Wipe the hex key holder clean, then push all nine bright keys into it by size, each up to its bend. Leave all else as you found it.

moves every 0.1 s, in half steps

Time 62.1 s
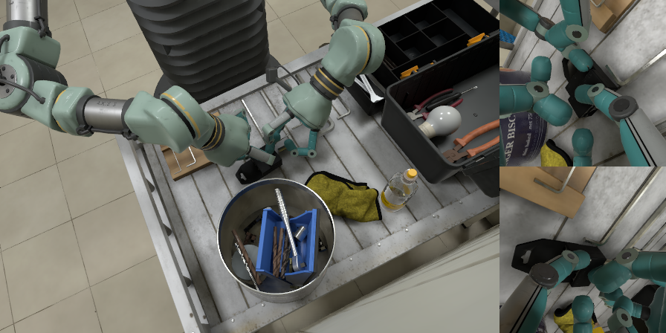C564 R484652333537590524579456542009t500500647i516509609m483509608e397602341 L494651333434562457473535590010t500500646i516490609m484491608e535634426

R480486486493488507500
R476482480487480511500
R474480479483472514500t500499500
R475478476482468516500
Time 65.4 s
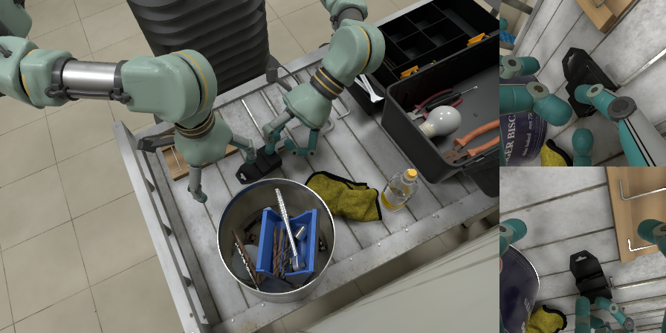C564 R468642321498600501531500595112t500435647i555531647m445532647e400576335 L494651333434562457473535590010t500500646i516490609m484491608e535634426

R475500515500456504500t500504500i490494500m510495500
R473500515500456504500t500506500i490495500m510495500
R473500515502454504500t500508500i490495500m510494500
R473502515503456506500t500508499i490494498m510494499
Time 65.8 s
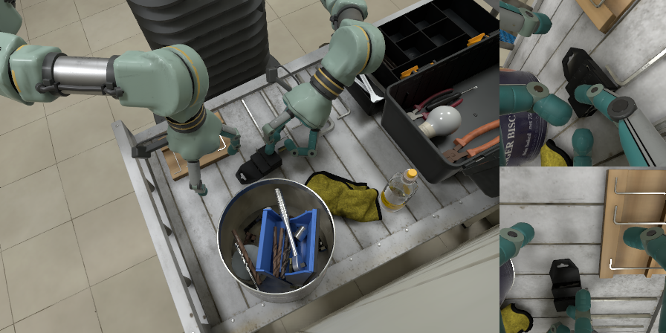C564 R463642324496600501504500600089t500443647i543525647m457525647e397574335 L494651333434562457473535590010t500500646i516490609m484491608e535634426

R475502515500456504500t500508499i490494494m510494495 Lt500521508
R476502517500456504500t500508500i490494490m510494491
R476500517500454504500t500509500i489494488m511493487
R473502515503454506500t500512495i490494491m510494490
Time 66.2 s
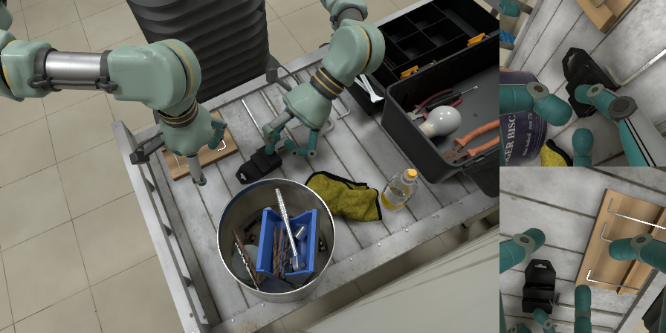C564 R458643326493600499476499597059t500453646i528516635m471517636e394572335 L494651333434562457473535590010t500500646i516490609m484491608e535634426

R473504515503456506500t500512491i490494495m510494494e484496500
R473506515502456504500t500512488i491495498m509495498e484500502 Le494504501
R474508517500456504500t500512491i491495500m510494500
R474506517500456504500t500509494i496498500m504498500
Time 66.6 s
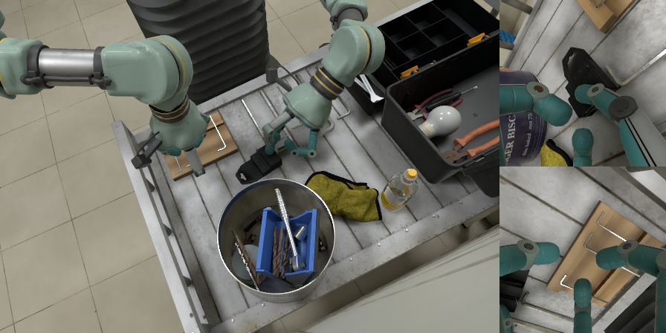C564 R454643328491600498451498587032t500470634i518510633m482510633e391571335 L494651333434562457473535590010t500500646i516490609m484491608e535634426

R472510517501456506500t500507498i496498500m504498500
R474510517503454506500t500505499
R473506515502454504500t500504500 Lt500520508
R474508517502456504500t500506500
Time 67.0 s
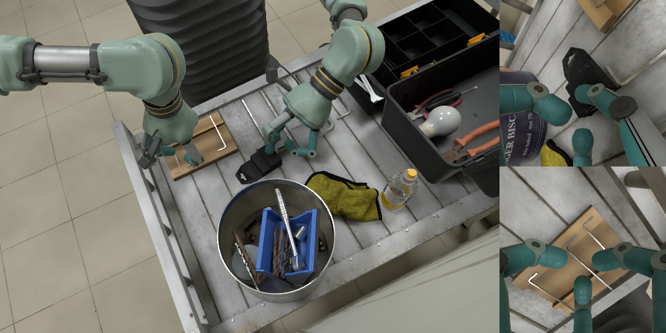C564 R449646331489599496429495570024t500477632i515509632m484509632e388570335 L494651333434562457473535590010t500500646i516490609m484491608e535634426

R475506515500458504500t500506500
R479506512500466504500t500505500
R485502510500476502500t500502499i496497498m504497498
R490502505500488502500t500501500i500499500m501500500 Lt500519508
